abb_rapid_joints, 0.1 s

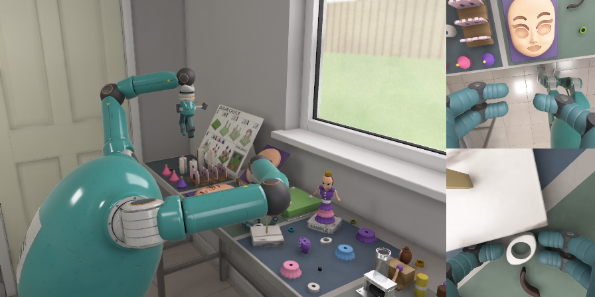R joints 117 34 -80 87 95 -86 -72, 499 30 -1, 0 0 -100, -87 50 0, 36, tips 0 -27 130, 12 26 130, -12 26 130. L joints 50 133 0 108 -44 100 -62, 346 370 261, 0 0 -100, 0 -100 0, 26, tips 0 22 129, 12 -21 130, -12 -21 130. Torso joints 387. Base. Camera -15 -1085 675, 31 90 -30, 94 -33 -1
T_ROB_R: MoveAbsJ [117.0,34.2,-79.8,86.9,94.8,-85.6,-72.4], vmax, fine, tool0;
T_ROB_R: g_MoveTo 36.4;
T_ROB_R: Set_thumb [0.0,-27.1,129.5];
T_ROB_R: Set_index [11.5,26.4,130.3];
T_ROB_R: Set_middle [-11.5,26.4,130.3];
T_ROB_L: MoveAbsJ [50.1,132.7,-0.2,108.0,-44.2,99.6,-62.5], vmax, fine, tool0;
T_ROB_L: g_MoveTo 26.0;
T_ROB_L: Set_thumb [0.0,22.2,129.5];
T_ROB_L: Set_index [11.5,-20.8,130.1];
T_ROB_L: Set_middle [-11.5,-20.8,130.1];
Set_torso [387.5];
Set_base [0.0,0.0,0.0];

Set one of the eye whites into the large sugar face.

T_ROB_R: MoveAbsJ [117.4,34.1,-79.5,86.6,95.0,-86.1,-72.2], vmax, fine, tool0;
T_ROB_R: g_MoveTo 28.9;
T_ROB_R: Set_thumb [0.0,-23.8,130.1];
T_ROB_R: Set_index [11.5,21.7,130.8];
T_ROB_R: Set_middle [-11.5,21.7,130.8];
T_ROB_L: MoveAbsJ [50.3,132.7,-0.2,108.0,-44.1,99.6,-62.4], vmax, fine, tool0;
T_ROB_L: g_MoveTo 25.8;
T_ROB_L: Set_thumb [0.0,22.2,129.6];
T_ROB_L: Set_index [11.5,-21.1,130.2];
T_ROB_L: Set_middle [-11.5,-21.1,130.2];
